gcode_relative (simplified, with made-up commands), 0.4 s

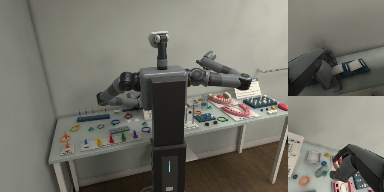R 419 -431 1182, 0 1 -100, 95 -32 0, 17, tips 17 23 124, 26 69 125, 6 44 75, -13 40 67. L 606 126 858, 8 -42 -90, -95 -30 5, 21, tips 17 -21 107, 26 -73 110, 6 -44 75, -13 -40 67. Base. Camera -1190 234 1754, 91 -8 -40, -11 -99 -4

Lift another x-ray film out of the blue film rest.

T1 G91 G1 X0.0 Y0.0 Z0.0 A0.0 B0.0 C0.0 S16.4
T2 G91 G1 X0.7 Y-1.2 Z-0.6 A0.0 B0.0 C0.0 S14.1
T2 M100 (thumb) 0.5 -4.3 -0.7
T2 M100 (index) -0.5 5.7 -0.9
